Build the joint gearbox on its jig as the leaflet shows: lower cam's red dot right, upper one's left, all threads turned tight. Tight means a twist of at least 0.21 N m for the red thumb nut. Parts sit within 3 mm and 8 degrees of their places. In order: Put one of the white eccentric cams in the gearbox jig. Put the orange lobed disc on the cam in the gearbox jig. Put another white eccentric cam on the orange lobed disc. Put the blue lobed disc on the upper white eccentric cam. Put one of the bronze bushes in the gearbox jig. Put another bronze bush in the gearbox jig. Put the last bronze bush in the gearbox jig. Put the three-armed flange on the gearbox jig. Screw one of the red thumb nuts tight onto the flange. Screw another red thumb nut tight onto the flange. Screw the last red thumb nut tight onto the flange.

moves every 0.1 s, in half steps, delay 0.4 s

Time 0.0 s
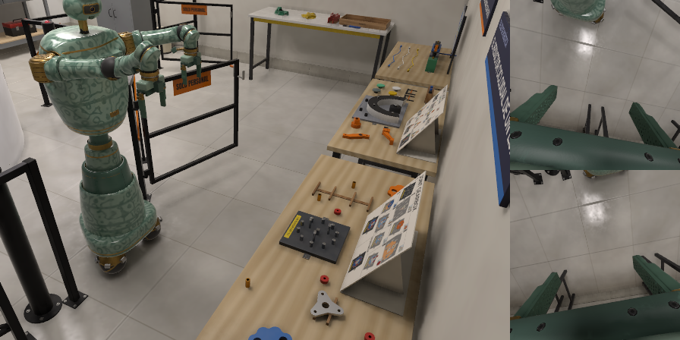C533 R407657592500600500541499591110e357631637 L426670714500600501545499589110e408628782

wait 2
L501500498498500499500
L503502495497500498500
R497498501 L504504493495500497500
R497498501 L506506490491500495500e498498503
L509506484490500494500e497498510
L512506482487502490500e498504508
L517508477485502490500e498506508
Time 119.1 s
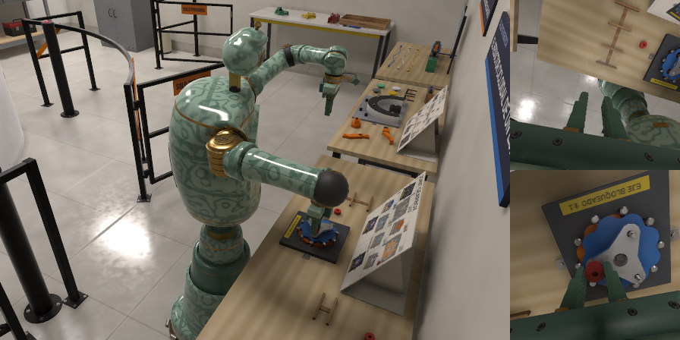C533 R559727506500600500565500576026e548639442 L577659604500600500464500407022e539619663

R498500499500614500500
R498500499499614502500e492526493
R498500499501614503500
R498500499502614501500
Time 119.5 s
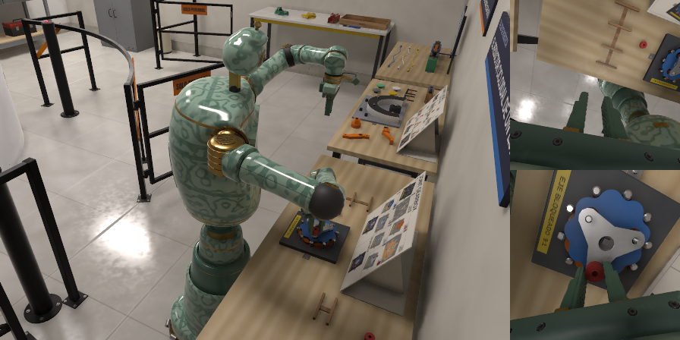C533 R559727506500600500600500499026e546646439 L577659604500600500464500407022e539619663

R498500499502612501500
R498500499501612503500
R499500497501614503500
R499500497502614501500
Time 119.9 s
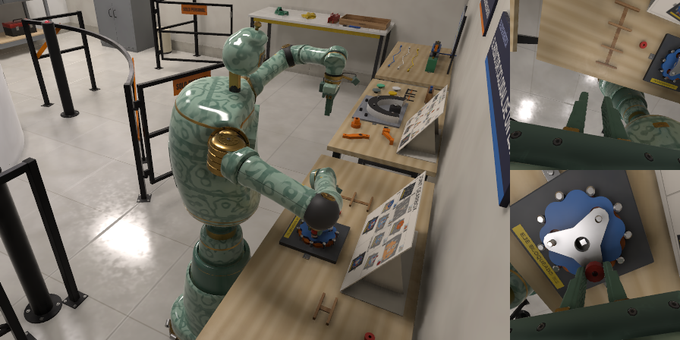C533 R559727506500600500563500422026e544653437 L577659604500600500464500407022e539619663

R499500497500614500500
R499500497499612502500
R499500497502612501500
R499500497500614500500
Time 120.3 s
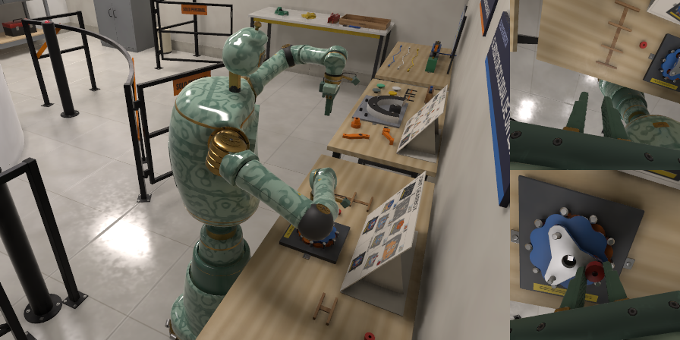C533 R559727506500600500481500402026e541660436 L577659604500600500464500407022e539619663

R499500497499614502500
R499500497500612500500
R499500497500604500500
R499500497501566503500
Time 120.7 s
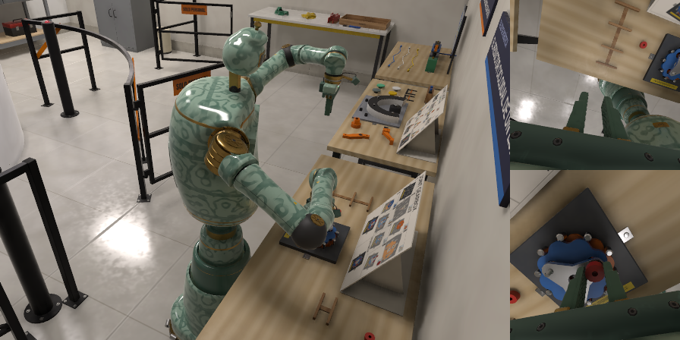C533 R559727506500600501413500451026e537668437 L577659604500600500464500407022e539619663

hold
R499500497500502500500
hold
hold
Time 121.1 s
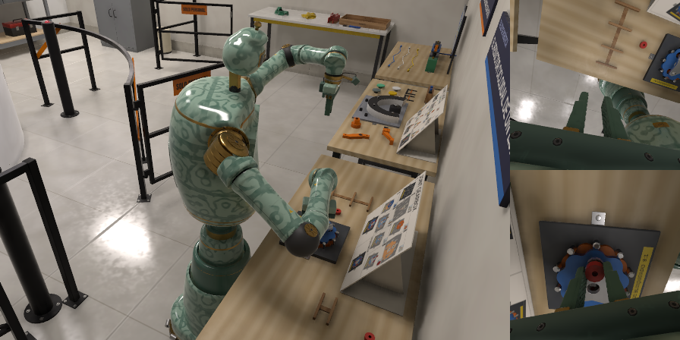C533 R559727506500600500404500528026e534675438 L577659604500600500464500407022e539619663

R497500496500498500510
hold
hold
hold
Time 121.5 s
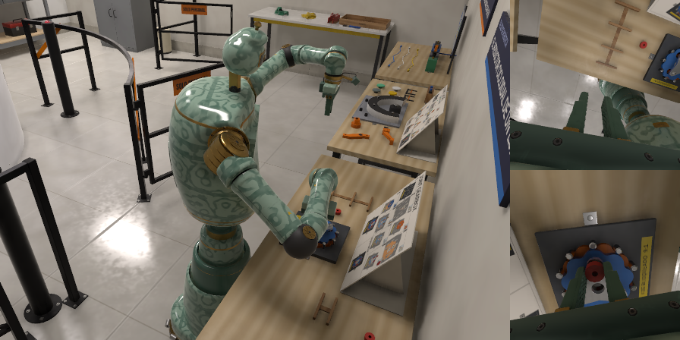C533 R559727506500600501405500532026e534675438 L577659604500600500464500407022e539619663

R501500503500492500500
R500500500500452500500e513478498
R500498500500408500500
R500498500500390500500
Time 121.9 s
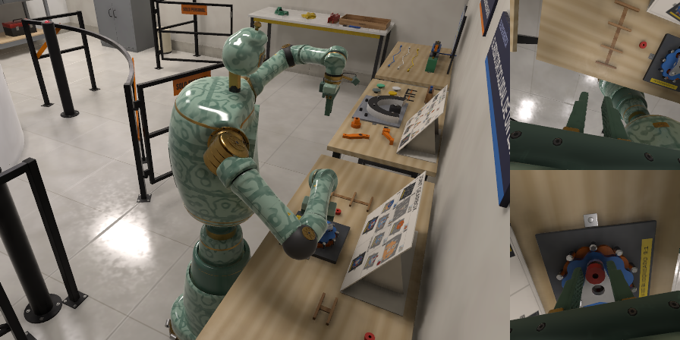C533 R559727506500600501405499532036e534675437 L577659603500600500464500407022e539619663

R500498500500388500500
R500498500501386498500
R498500499501388498500
R497500501500388500500
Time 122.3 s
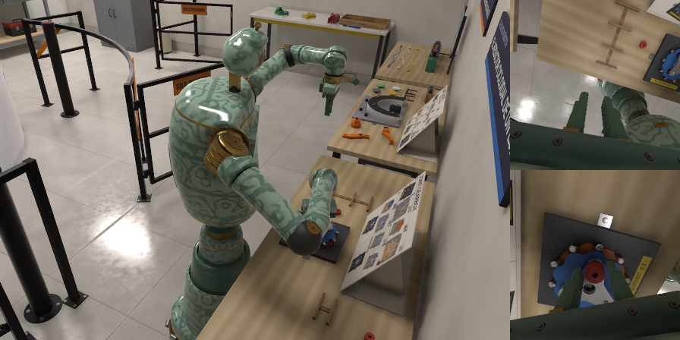C533 R559727506499600501403499474036e537669437 L577659603500600500464500407022e539619663

R499498502500386500500
R500498500501386498500
R500498500501388498500
R500498500500388500500
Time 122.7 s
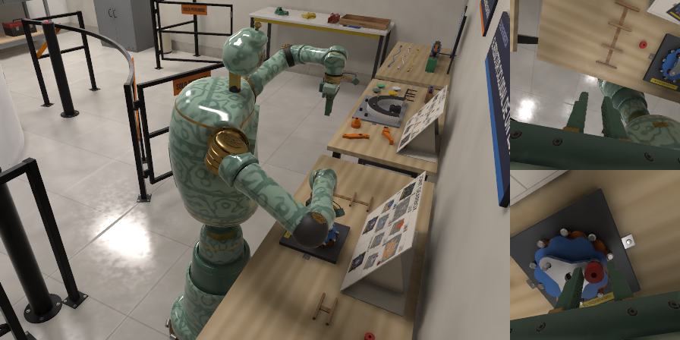C533 R559727506499600500457500410036e540661436 L577659603500600500464500407022e539619663

R500498500500386500500
R500498500501386498500
R497500501501388498500
R497500501500388500500e514462512
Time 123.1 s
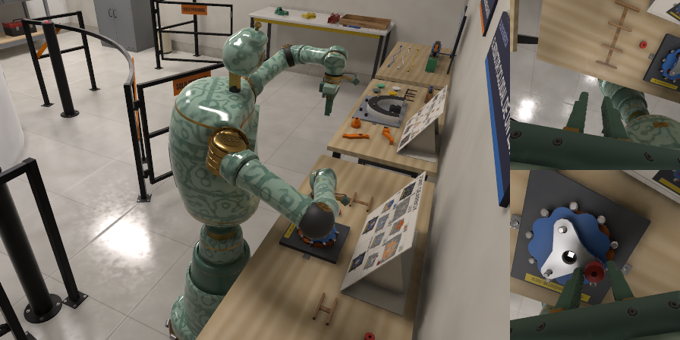C533 R559727506499600500542501409036e543654437 L577659603500600500464500407022e539619663

R500498500500386500500
R500498500500388500500
R500498500501388498500
R500498500501388498500
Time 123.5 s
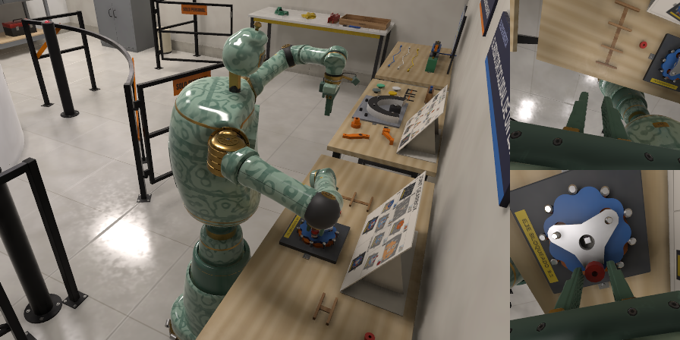C533 R559727506499600501597501474036e546647439 L577659603500600500464500407022e539619663

R499498502500386500500
R499498502500386500500
R500500500500388500500
R498500499498388499500
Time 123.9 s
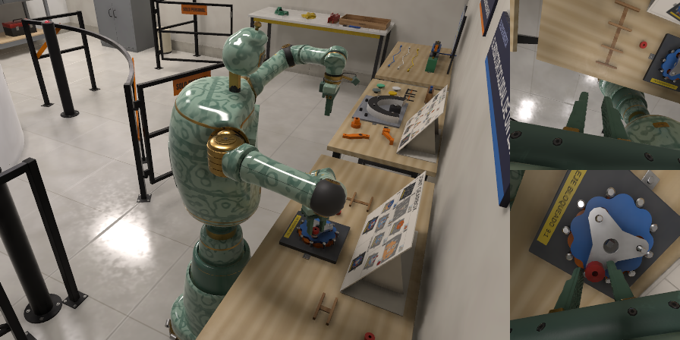C533 R559727506500600501582500557036e548639442 L577659603500600500464500407022e539619663

R498498499499394497500
R500498500500436500500
R500498500500478500464
hold
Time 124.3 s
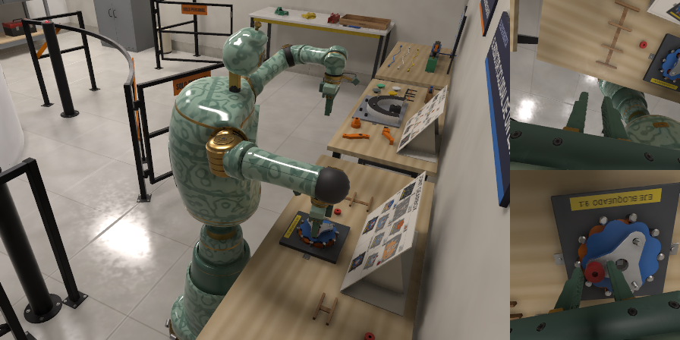C533 R559727506499600500509500600036e550633446 L577659603500600500464500407022e539619663

hold
hold
R498500499500510500500
R498500499500550500500
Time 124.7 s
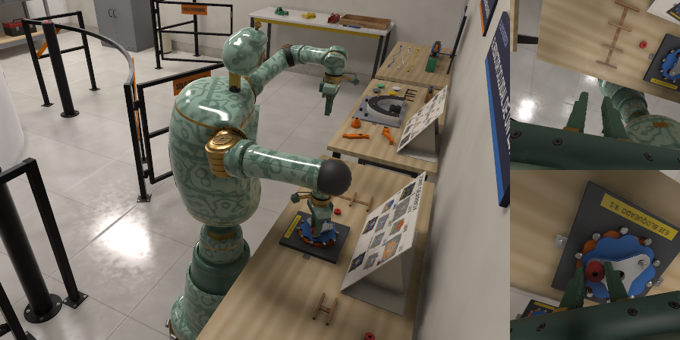C533 R559727506500600500479499598026e551630447 L577659604500600500464500407022e539619663

R498500499499592502500
R498500499501610503500
R498500499502612501500
R498500499500614500500
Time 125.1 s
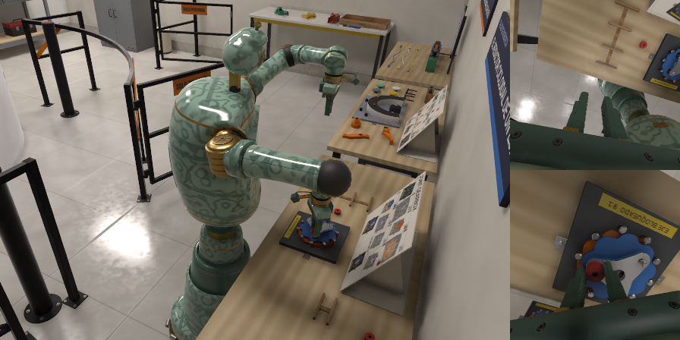C533 R559727506500600500496500600026e550632446 L577659604500600500464500407022e539619663

R498500499502614501500
R498500499502614501500
R498500499501614503500e491528491
R498500499501612503500
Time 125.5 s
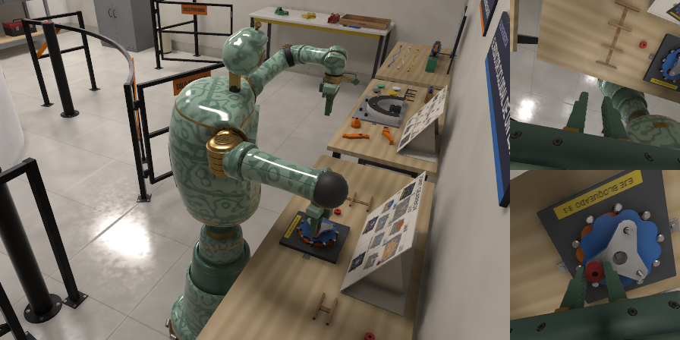C533 R559727506500600500573500568026e549639442 L577659604500600500464500407022e539619663

R498500499500612500500
R498500499499614502500
R498500499501614503500
R498500499502614501500
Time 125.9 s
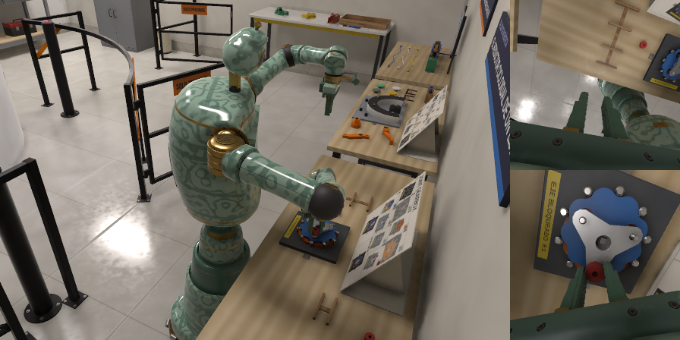C533 R559727506500600501599500488026e546645439 L577659604500600500464500407022e539619663

R498500499499612502500
R499500497501612503500
R499500497502614501500
R499500497500614500500
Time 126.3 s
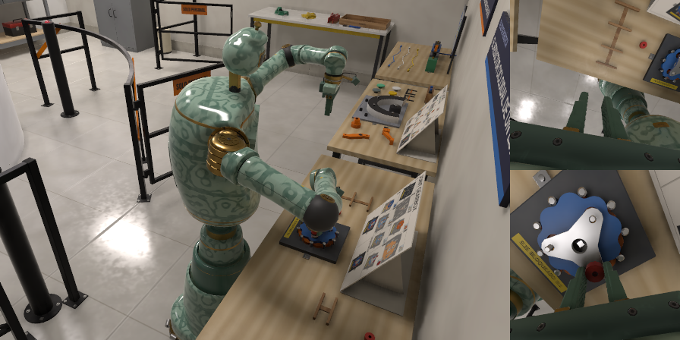C533 R559727506500600500554500416026e544653437 L577659604500600500464500407022e539619663

R499500497500612500500
R499500497502612501500
R499500497502614501500
R499500497500614500500
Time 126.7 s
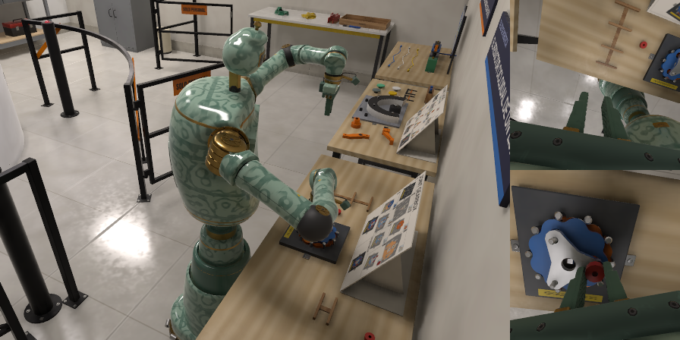C533 R559727506500600500471500404026e541660436 L577659604500600500464500407022e539619663

R499500497499612502500
R499500497501614503500e486528504
R499502497500606500500
R499502497500564500500
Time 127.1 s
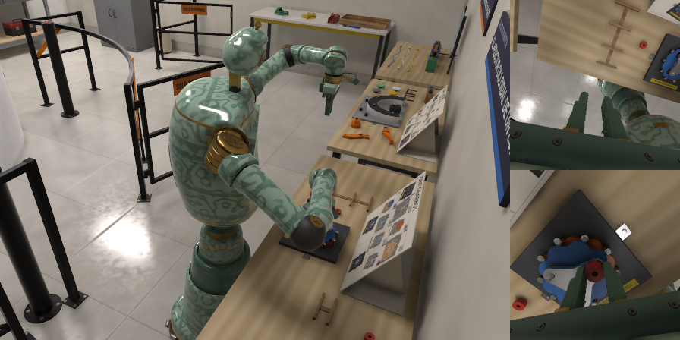C533 R559727506500600500408500461026e537668437 L577659604500600500464500407022e539619663

R499500497500522500500
hold
hold
R499500497500498500510
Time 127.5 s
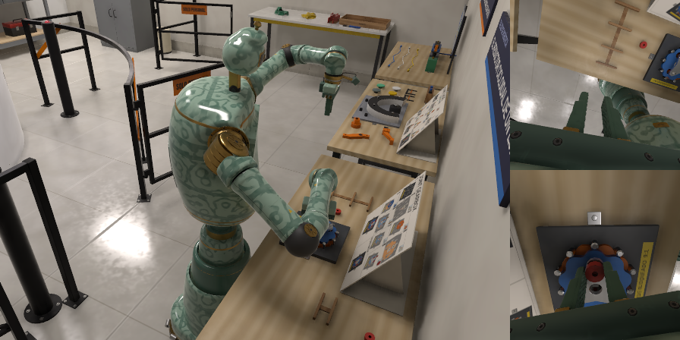C533 R559727506500600501405500531026e535674437 L577659604500600500464500407022e539619663

hold
hold
hold
R499500502500490500500
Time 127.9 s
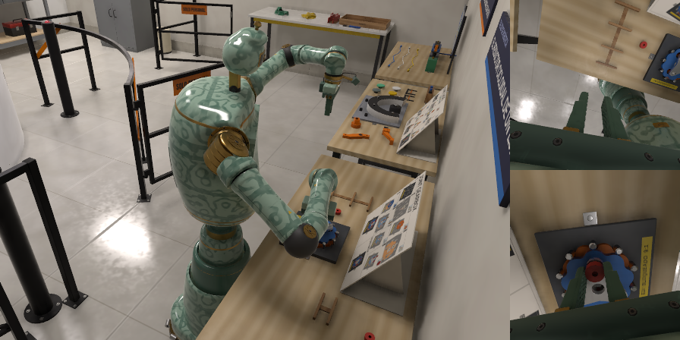C533 R559727506500600501405500533030e534674437 L577659604500600500464500407022e539619663

R499500502500450500500
R500500500500410500500
R500498500500392500500
R500498500500386500500
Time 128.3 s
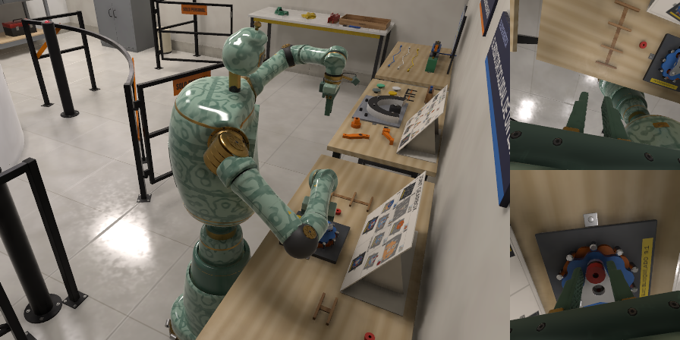C533 R559728506500600501404500529036e534674437 L577659603500600500464500407022e539619663

R500498500501386498500
R498498499501388498500
R498498499500388500500
R500498500500388500500
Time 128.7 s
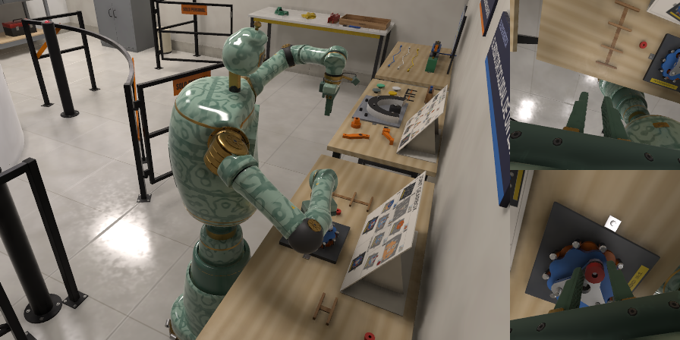C533 R559728506499600500411499454036e538667437 L577659603500600500464500407022e539619663

R499500502501386498500
R499500502501386498500
R500498500500388500500
R500498500500388500500
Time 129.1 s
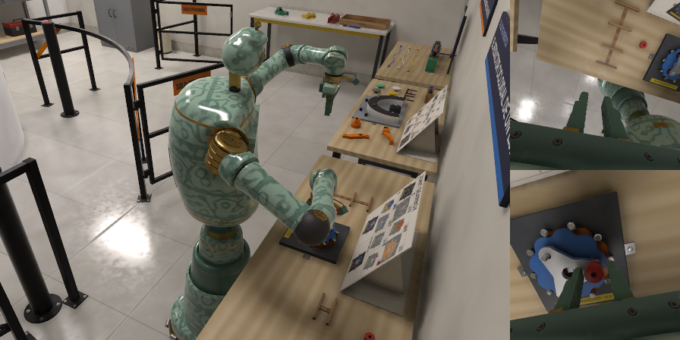C533 R559727506499600500478500402036e541659437 L577659603500600500464500407022e539619663

R500498500501386498500
R500498500501386498500e513462510
R498498499500388500500
R498498499500388500500
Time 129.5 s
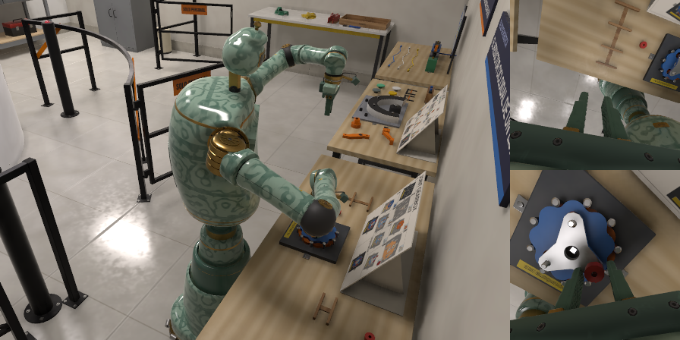C533 R559728506499600500560501420036e544653438 L577659603500600500464500407022e539619663

R499498502501386498500
R499500502501386498500
R500500500500388500500
R500498500500388500500
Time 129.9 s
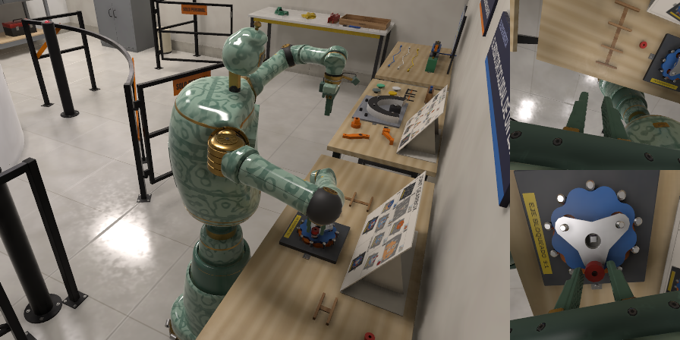C533 R559728506499600500600501495036e546645440 L577659603500600500464500407022e539619663

R500498500500388500500
R497498501498386499500
R498498499499386497500
R500498500501396498500
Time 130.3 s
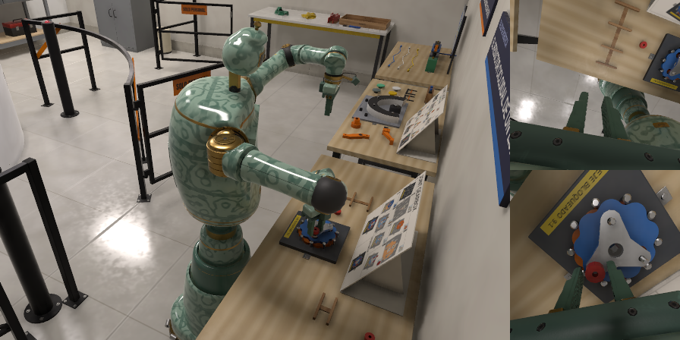C533 R559728506500600501568500573036e549638442 L577659603500600500464500407022e539619663

R500500500500436500500
R500500500500478500464
hold
hold
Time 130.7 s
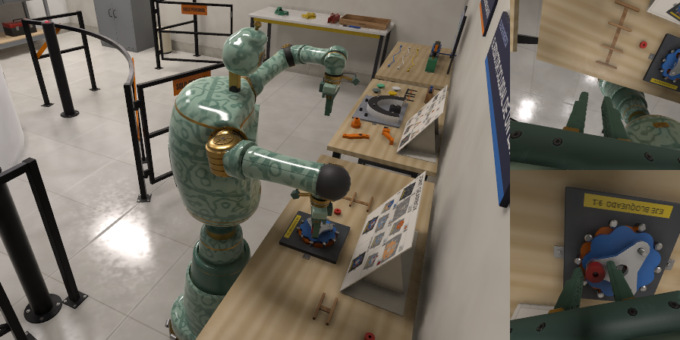C533 R559727506500600501490499599036e550631446 L577659604500600500464500407022e539619663

hold
R498498499500508500500
R498498499499548502500
R498498499499592502500
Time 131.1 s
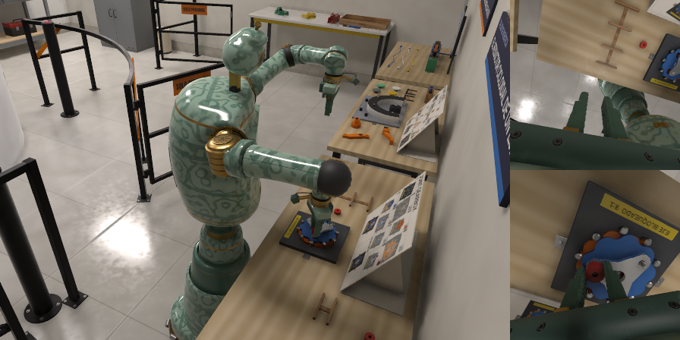C533 R559728506500600501480499598026e551631447 L577659604500600500464500407022e539619663

R498498499500610500500
R498498499502612501500
R498498499501614503500
R498498499501614503500
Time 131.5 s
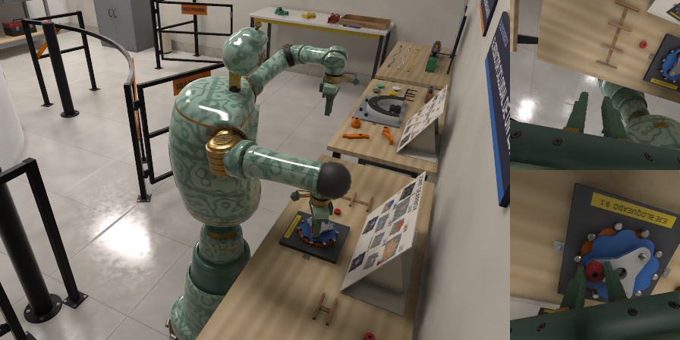C533 R559728506500600500516500599026e550633445 L577659604500600500464500407022e539619663

R498498499500614500500e492524489
R498498499500614500500
R498498499500612500500
R498498499501612503500
